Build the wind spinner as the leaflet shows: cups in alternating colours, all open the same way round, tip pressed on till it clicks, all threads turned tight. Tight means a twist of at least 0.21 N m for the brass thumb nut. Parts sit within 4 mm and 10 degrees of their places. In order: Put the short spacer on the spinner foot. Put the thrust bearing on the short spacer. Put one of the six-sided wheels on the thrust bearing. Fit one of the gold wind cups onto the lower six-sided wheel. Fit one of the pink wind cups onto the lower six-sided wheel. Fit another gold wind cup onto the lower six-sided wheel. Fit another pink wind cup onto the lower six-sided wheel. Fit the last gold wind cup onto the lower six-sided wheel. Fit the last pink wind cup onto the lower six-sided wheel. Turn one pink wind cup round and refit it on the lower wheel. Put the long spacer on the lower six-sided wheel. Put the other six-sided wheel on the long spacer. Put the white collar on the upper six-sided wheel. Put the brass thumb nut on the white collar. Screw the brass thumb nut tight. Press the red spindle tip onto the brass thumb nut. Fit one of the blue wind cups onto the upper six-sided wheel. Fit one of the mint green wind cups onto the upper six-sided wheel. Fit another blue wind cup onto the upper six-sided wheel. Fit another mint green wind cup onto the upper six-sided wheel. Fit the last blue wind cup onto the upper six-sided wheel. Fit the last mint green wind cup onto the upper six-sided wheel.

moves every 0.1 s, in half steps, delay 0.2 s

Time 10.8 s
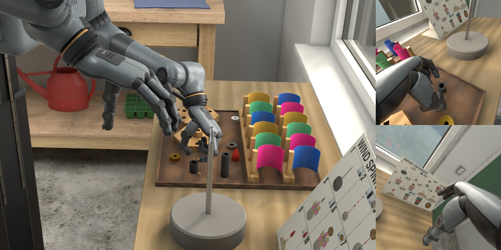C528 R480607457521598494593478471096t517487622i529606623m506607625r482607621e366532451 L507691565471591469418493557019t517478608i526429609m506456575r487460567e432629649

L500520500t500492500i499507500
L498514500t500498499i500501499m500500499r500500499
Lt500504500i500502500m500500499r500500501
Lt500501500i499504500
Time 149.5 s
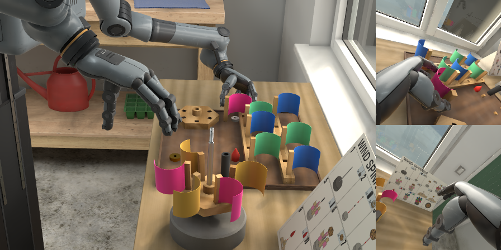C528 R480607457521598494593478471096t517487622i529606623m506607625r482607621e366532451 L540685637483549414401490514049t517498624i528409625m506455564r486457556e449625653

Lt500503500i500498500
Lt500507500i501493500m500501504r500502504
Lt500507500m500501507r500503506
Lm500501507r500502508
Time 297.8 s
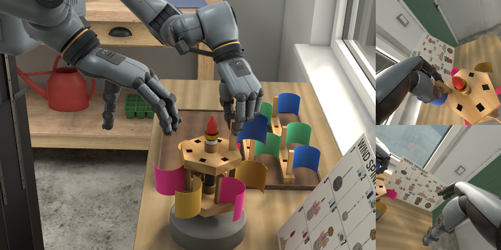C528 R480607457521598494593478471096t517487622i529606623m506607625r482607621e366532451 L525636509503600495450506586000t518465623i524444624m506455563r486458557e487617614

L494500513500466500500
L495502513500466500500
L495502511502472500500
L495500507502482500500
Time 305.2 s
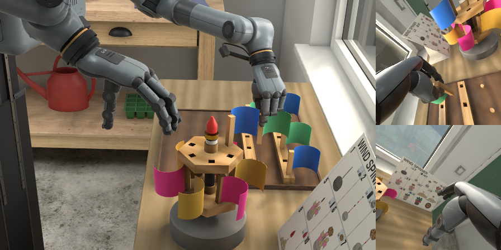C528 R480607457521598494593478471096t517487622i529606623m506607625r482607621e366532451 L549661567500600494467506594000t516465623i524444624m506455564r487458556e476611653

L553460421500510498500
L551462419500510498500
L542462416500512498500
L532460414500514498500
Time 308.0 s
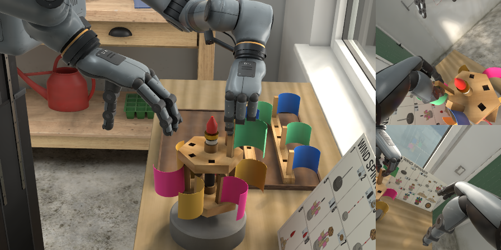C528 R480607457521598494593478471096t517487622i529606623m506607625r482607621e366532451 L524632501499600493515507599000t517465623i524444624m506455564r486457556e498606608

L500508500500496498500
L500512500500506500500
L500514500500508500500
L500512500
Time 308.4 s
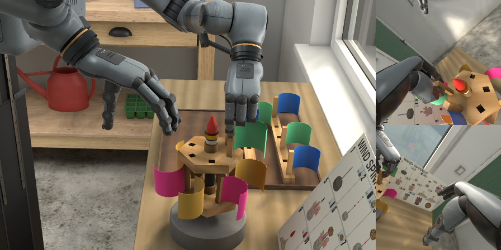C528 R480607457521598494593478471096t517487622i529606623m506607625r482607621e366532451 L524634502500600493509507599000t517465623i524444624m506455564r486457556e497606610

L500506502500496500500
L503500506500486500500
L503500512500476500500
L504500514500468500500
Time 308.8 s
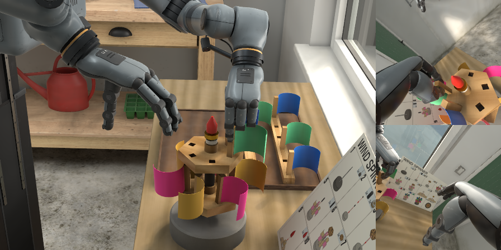C528 R480607457521598494593478471096t517487622i529606623m506607625r482607621e366532451 L524636502500600493510507599000t517465623i524444624m506455564r486457556e497607610

L504500514500466500500
L504500514500466500500
L502500514500466500500
L502500514500466500500
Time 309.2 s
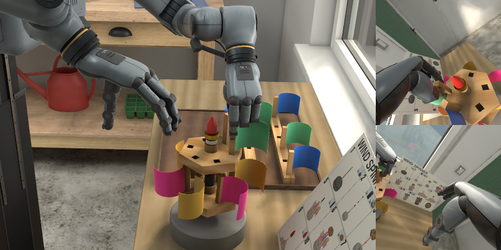C528 R480607457521598494593478471096t517487622i529606623m506607625r482607621e366532451 L525636504501600493488507599000t517465623i524444624m506455564r486457556e494610614

L500500514500466500500
L498500514502466500500
L498500514502466500500
L498500514500466500500
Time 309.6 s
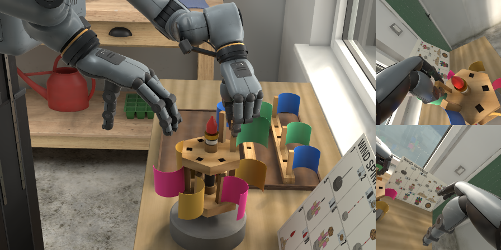C528 R480607457521598494593478471096t517487622i529606623m506607625r482607621e366532451 L525636508503600494459507591000t517465623i524444624m506455564r486457556e491614616

L497500512500466500500
L495500513502466498500
L494500513502466498500
L494500513500468500500
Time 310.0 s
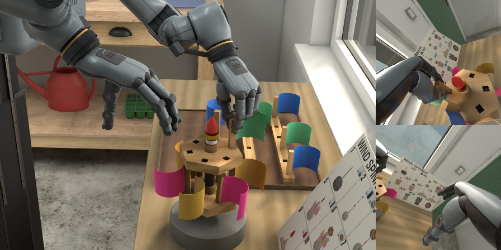C528 R480607457521598494593478471096t517487622i529606623m506607625r482607621e366532451 L525635510504600494439507579000t517465623i524444624m506455564r486457556e487618616

L495500511500474500500
L497500506502484500500
L498500502502492500500
hold
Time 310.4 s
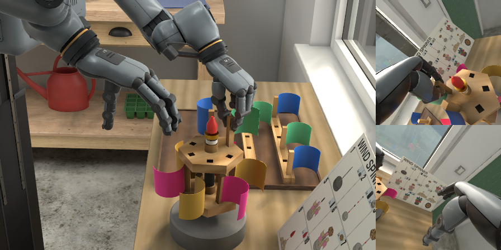C528 R480607457521598494593478471096t517487622i529606623m506607625r482607621e366532451 L524635513506600496421507561000t517465623i524444624m506455564r486457556e483621614

hold
Lt503488496i499512495
Lt501496499i500504499
Lt500501500i500499500
Lt500501500i500499500
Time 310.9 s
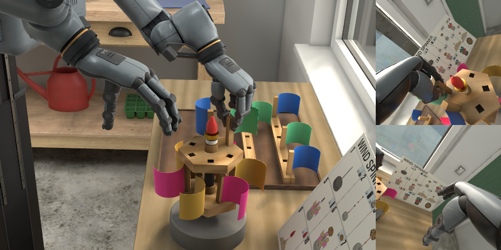C528 R480607457521598494593478471096t517487622i529606623m506607625r482607621e366532451 L524636514506600496420507560000t517465623i524444624m506455564r486457556e483621613

Lt500502500i500499500
Lt500502500i500498500
Lt501505500i501494500m500500502r500501502
Lt500505500m500501505r500501505
Lt500503500i500495500m500500506r500503506
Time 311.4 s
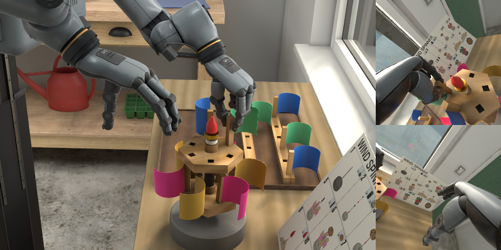C528 R480607457521598494593478471096t517487622i529606623m506607625r482607621e366532451 L524636514506600496420507560003t517468623i525441625m506455564r486457556e483621613

Lm500500506r500502506
Lm500500506r500501505
L500490500
L500478500r500500502
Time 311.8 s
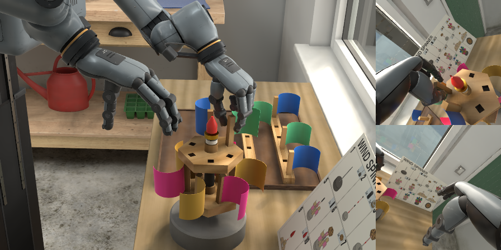C528 R480607457521598494593478471096t517487622i529606623m506607625r482607621e366532451 L524636514506600496420507560011t517473623i525435625m506456570r487460563e483621613

L500464500m500500501
L500452502
L511440511500506502500
L525436523500514502500
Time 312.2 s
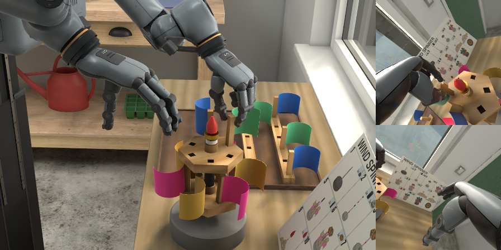C528 R480607457521598494593478471096t517487622i529606623m506607625r482607621e366532451 L524631514506600496420507560011t517473623i525435625m506456574r487460566e484620612

L548466545500518500500
L566498562498522500500e510484563
L573522570498524502500
L573534570500524502500
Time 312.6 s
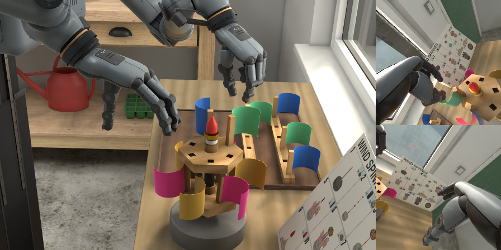C528 R480607456521598494593478471096t517487622i529606623m506607625r482607621e366532451 L529620519505600496426507567011t517473623i525435625m506456575r487460566e488617615

L573538568500522502500
L571538566498522500500
L570538564498522500500
L570540564500522502500
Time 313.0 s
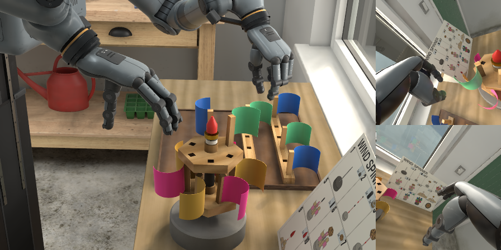C528 R480607457521598494593478471096t517487622i529606623m506607625r482607621e366532451 L546626534503600495439506579011t517473623i525435625m506456575r487460566e488614628

L566548560500520502500
L557562555500518500500
L544578543500516500500
L532588530500512500500
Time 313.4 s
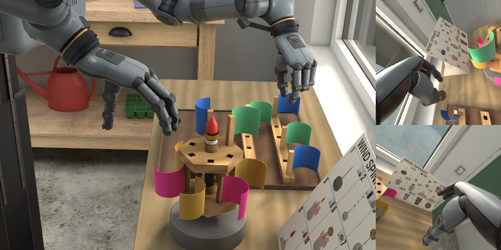C528 R480607457521598494593478471096t517487622i529606623m506607625r482607621e366532451 L561636548501600494453505588011t517473623i525435625m506456575r487460566e489610634

L521596520500508500500
L512596513500506498500
L505582507500504498500
L502562502
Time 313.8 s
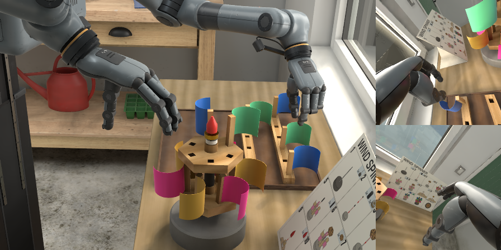C528 R480607457521598494593478471096t517487622i529606623m506607625r482607621e366532451 L568655555499600494462505593011t517473623i525435625m506456575r487460566e489611633

L500534500
L498510500
hold
hold
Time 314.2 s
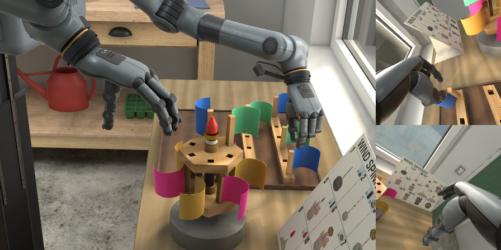C528 R480607457521598494593478471096t517487622i529606623m506607625r482607621e366532451 L569669556500600494464506593011t517473623i525435625m506456575r487460566e488614629

hold
hold
L494518501
L488534499500498500500
L490538499
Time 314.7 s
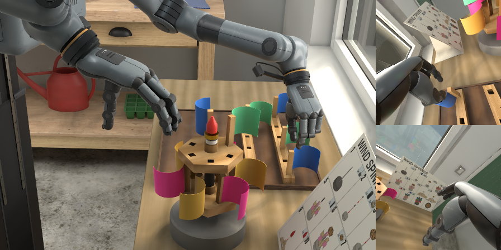C528 R480607457521598494593478471096t517487622i529606623m506607625r482607621e366532451 L569669556500600494464506593011t517473623i525435625m506456575r487460566e488614629

L496534500t500499500i500502500
L498534500t500497500i500504500
L498530500
L500516500t500497501i500504500
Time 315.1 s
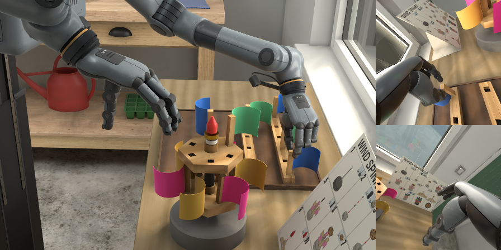C528 R480607457521598494593478471096t517487622i529606623m506607625r482607621e366532451 L568677556500600494463506593011t517473623i525435625m506456575r487460566e486616628

Lt500498501i500504500
Lt500497500i500504500
L498500500t500495500i500505500
Lt500495500i500505500
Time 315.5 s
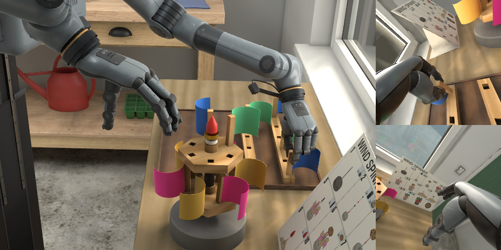C528 R480607457521598494593478471096t517487622i529606623m506607625r482607621e366532451 L568681556500600494463506593005t517469624i525440625m506456575r487460566e486616627

Lt500499500i500501500
Lt501493498i500508497m500500499r500500499
L500498500t502486495i499514494m500500497r500500497
L500496500t502482493i499518492
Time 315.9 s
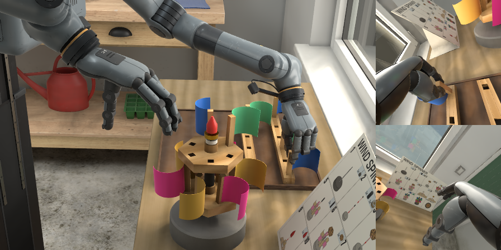C528 R480607457521598494593478471096t517487622i529606623m506607625r482607621e366532451 L567681556500600494463506593001t517467624i524442626m506456575r487460566e486617627

L498492500m500500497r500500497
L498488500t503482494i499519492m500500497r500500497
L500480500m500500497r500500497
L500476500m500500497r500500497
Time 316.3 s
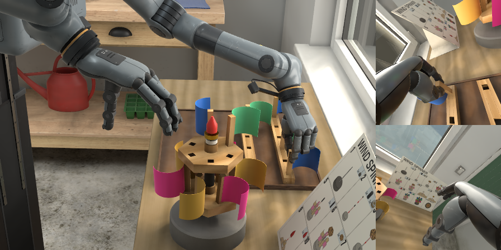C528 R480607457521598494593478471096t517487622i529606623m506607625r482607621e366532451 L567680556500600494463506593000t516465623i524444625m506456571r487460563e486617627

L500468502
L500458496500502500500m500500497r500499497
L501450472500508500500
L501446443500512500500t506482494m500500497
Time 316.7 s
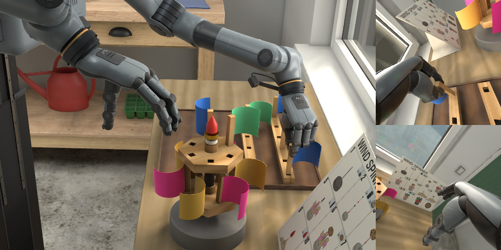C528 R480607457521598494593478471096t517487622i529606623m506607625r482607621e366532451 L567675556500600494463506593000t515465623i524445625m506456568r487460559e486616629

L501446423500514500500m500499498r500499499
L499448413500514500500
L499448409500514500500
L495446410500514500500
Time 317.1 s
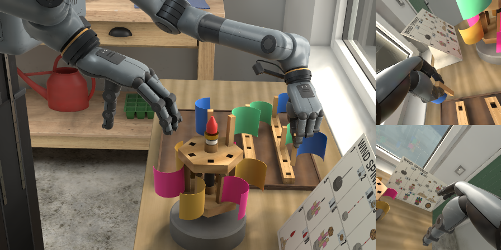C528 R480607457521598494593478471096t517487622i529606623m506607625r482607621e366532451 L567663546500600494471506595000t515465623i524445625m506456564r487459557e491612624

L485446413500514500500
L476444416500514498500
L463442424500516498500
L450440434500516498500
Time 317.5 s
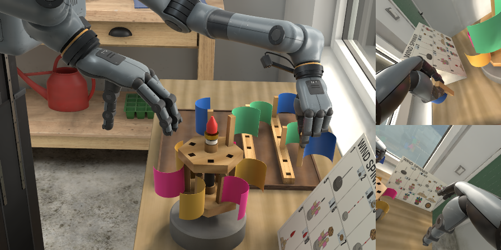C528 R480607457521598494593478471096t517487622i529606623m506607625r482607621e366532451 L566652526499600494481506598000t515465623i524445625m506455564r487458557e497607611

L437442447500514500500
L426444457500514500500
L417448468500516500500
L412452476500514500500
